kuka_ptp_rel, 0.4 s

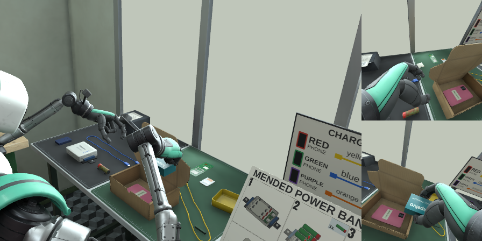R joints 67 49 -43 124 50 -83 67, 523 -104 200, 17 34 -93, 98 -6 16, 45, tips 15 15 124, 23 75 126, 6 75 125, -10 43 56, -22 42 51. L joints 43 48 -15 105 73 -70 40, 565 198 157, 0 -64 -77, -100 1 0, 48, tips 15 -15 124, 24 -78 125, 6 -78 125, -10 -40 66, -21 -39 60. Torso joints 222. Base. Camera -108 -773 751, 67 63 -40, 70 -71 5

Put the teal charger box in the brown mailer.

R: PTP_REL {A1 -2.38, A2 -8.91, A3 -9.94, A4 -2.51, A5 -12.03, A6 1.06, A7 6.21}
R: GRIP(30.7)
R: SET_thumb({thumb_x -1.3, thumb_y 0.0, thumb_z 0.1})
R: SET_middle({middle_x 0.2, middle_y 0.9, middle_z 0.9})
L: PTP_REL {A1 1.71, A2 -4.58, A3 0.66, A4 -9.71, A5 4.51, A6 2.69, A7 -5.96}
L: GRIP(32.4)
L: SET_thumb({thumb_x 0.0, thumb_y -6.4, thumb_z 0.0})
L: SET_index({index_x 0.0, index_y 7.1, index_z 0.0})
L: SET_middle({middle_x 0.0, middle_y 7.1, middle_z 0.0})
